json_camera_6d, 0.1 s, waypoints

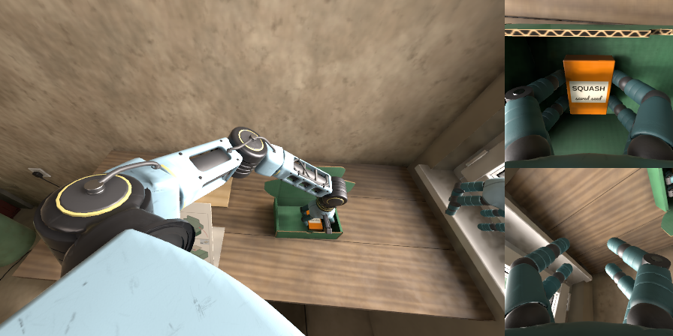R 499 101 428, 12 49 86, -80 -46 38, 44, tips 19 -30 131, 19 30 131, -19 30 131, -19 -30 131. L 239 198 723, 0 59 81, -100 -2 2, 47, tips 19 31 131, 19 -31 131, -19 -32 131, -19 31 131. Base. Head 40 50. Camera 705, 0 -64 -77
{"right": {"position": [0.499, 0.101, 0.428], "rotation": [-0.584, 0.738, -0.338, -0.802, -0.462, 0.379], "gripper": 0.044, "thumb": [0.019, -0.030, 0.131], "index": [0.019, 0.030, 0.131], "middle": [-0.019, 0.030, 0.131], "ring": [-0.019, -0.030, 0.131]}, "left": {"position": [0.239, 0.198, 0.723], "rotation": [-0.027, 0.809, -0.587, -1.000, -0.021, 0.016], "gripper": 0.047, "thumb": [0.019, 0.031, 0.131], "index": [0.019, -0.031, 0.131], "middle": [-0.019, -0.032, 0.131], "ring": [-0.019, 0.031, 0.131]}, "base": [0.000, 0.000, 0.000], "head": [0.697, 0.873]}

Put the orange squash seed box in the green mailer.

{"right": {"position": [0.499, 0.101, 0.428], "rotation": [-0.584, 0.738, -0.339, -0.802, -0.462, 0.378], "gripper": 0.044, "thumb": [0.019, -0.030, 0.132], "index": [0.019, 0.031, 0.131], "middle": [-0.019, 0.030, 0.131], "ring": [-0.019, -0.030, 0.131]}, "left": {"position": [0.238, 0.200, 0.726], "rotation": [-0.028, 0.810, -0.585, -1.000, -0.019, 0.021], "gripper": 0.032, "thumb": [0.019, 0.024, 0.129], "index": [0.019, -0.019, 0.128], "middle": [-0.019, -0.018, 0.128], "ring": [-0.019, 0.018, 0.128]}, "base": [0.000, 0.000, 0.000], "head": [0.695, 0.873]}
